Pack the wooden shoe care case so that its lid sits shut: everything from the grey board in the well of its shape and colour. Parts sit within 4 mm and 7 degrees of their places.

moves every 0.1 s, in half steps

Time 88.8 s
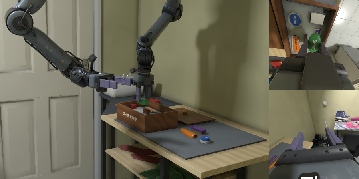C511 R493558562582500443443500418076e393502577 L513598668499600502413500450041e553484717

L435500587497498497500e498492507
L443508583e501504498
L448516571500498500500e489506497
L466522546500498500500e483506496
L481522523
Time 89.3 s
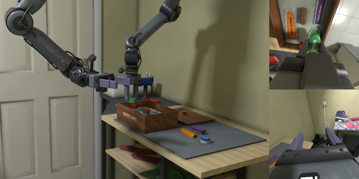C511 R493558562582500443443500418076e393502577 L499602685500600500414500449041e550484717

L494514508
hold
hold
L500512498
L500526498
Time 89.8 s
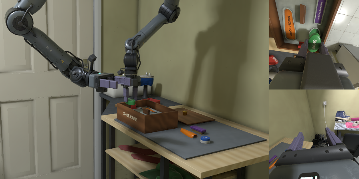C511 R493558562582500443443500418076e393502577 L499605686500600500414500449041e549486716

L500538498
L500544500500498500500
L500538498
L500526500
L500516500
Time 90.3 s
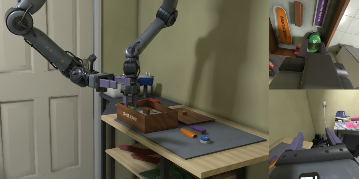C511 R493558562582500443443500418076e393502577 L499614686500600500414500448041e545490712

L502510500500500500510
L500504500500500500507
L500502500
hold
hold
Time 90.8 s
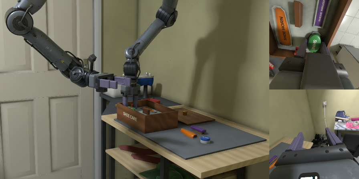C511 R493558562582500443443500418076e393502577 L499615686500600500414500448048e545491712

hold
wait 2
L500484500
L502464500
L514438497
L528420487e549464529
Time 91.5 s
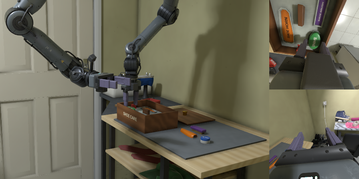C511 R493558562582500443443500418076e393502577 L500607685500600500414500448048e548487715

L551428473
L575450460
L589476453498498500500
L594494449
L596508447
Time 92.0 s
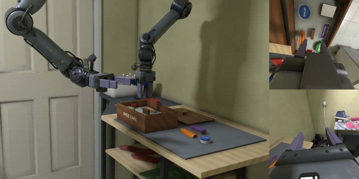C511 R493558562582500443443500418076e392502577 L520596675500600500415500447048e567480718

L594516447
L592520450500498500500
L592524450
L593526452
L591528452
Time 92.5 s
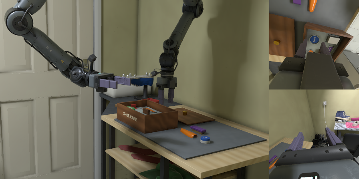C511 R493558562582500443443500418076e392502577 L546601661500600500415500447048e580481713

L591530452500498500500
L589532451
L589534451e520526466
L587536453e519530462
L580536457
